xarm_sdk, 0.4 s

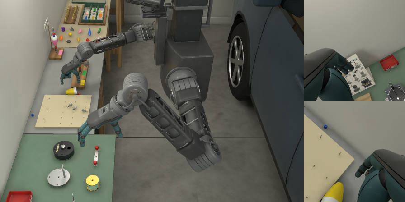R 545 -388 80, 0 0 -100, 100 6 0, 52, tips 15 1 125, 15 93 125, 7 44 74, -10 40 66. L 382 529 552, 0 0 -100, -100 0 0, 96, tips 15 12 123, 21 -106 124, 4 -106 125, -13 -107 122. Base. Camera 375 1339 1389, -14 -75 -65, -99 15 4
right.set_servo_cartesian([545.0, -388.3, 79.8, -179.8, -0.2, 93.6])
right.set_gripper_position(464)
right.move_thumb(15.3, 0.9, 124.6)
right.move_index(14.7, 92.9, 125.3)
right.move_middle(6.5, 43.8, 74.1)
right.move_ring(-10.0, 40.1, 65.9)
left.set_servo_cartesian([382.1, 528.9, 551.6, -180.0, 0.0, -90.0])
left.set_gripper_position(850)
left.move_thumb(15.0, 12.0, 123.1)
left.move_index(21.1, -105.6, 124.2)
left.move_middle(4.0, -106.2, 125.3)
left.move_ring(-12.6, -106.9, 121.5)
base.move(0.0, 0.0, 0.0)

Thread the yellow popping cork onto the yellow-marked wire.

right.set_servo_cartesian([545.9, -385.1, 65.2, -179.7, -0.2, 92.2])
right.set_gripper_position(462)
right.move_thumb(15.3, 1.0, 124.6)
right.move_index(14.8, 92.9, 125.9)
right.move_middle(6.4, 43.9, 73.3)
right.move_ring(-10.0, 40.1, 66.0)
left.set_servo_cartesian([381.9, 528.9, 551.4, -180.0, 0.0, -90.1])
